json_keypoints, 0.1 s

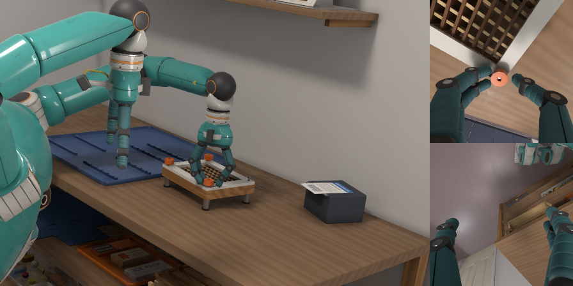R 292 -329 269, 0 0 -100, 0 100 0, 126, tips 0 -75 146, 12 74 147, -12 74 147. L 561 78 83, 0 -1 -100, 82 -57 0, 30, tips 0 24 146, 12 -22 146, -12 -23 147. Base. Camera 177 -1576 637, 22 94 -26, 97 -20 11
{"right": {"points": [292.0, -328.7, 389.5, 292.0, -401.7, 269.5, 292.0, -255.6, 269.4], "thumb": [0.0, -74.9, 145.6], "index": [11.5, 73.6, 146.7], "middle": [-11.5, 73.6, 146.7]}, "left": {"points": [561.1, 78.5, 202.7, 581.0, 63.5, 82.7, 540.0, 92.0, 82.7], "thumb": [0.0, 24.3, 145.7], "index": [11.5, -22.4, 146.4], "middle": [-11.5, -23.1, 146.9]}, "base": [0.0, 0.0, 0.000]}

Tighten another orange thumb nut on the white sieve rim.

{"right": {"points": [291.8, -328.7, 389.6, 291.9, -401.8, 269.6, 291.9, -255.7, 269.6]}, "left": {"points": [560.6, 79.3, 202.6, 585.2, 75.9, 82.5, 535.7, 83.1, 82.6], "thumb": [0.0, 24.3, 145.8], "index": [11.5, -21.9, 146.3], "middle": [-11.5, -22.8, 146.9]}, "base": [-0.2, 0.0, 0.000]}
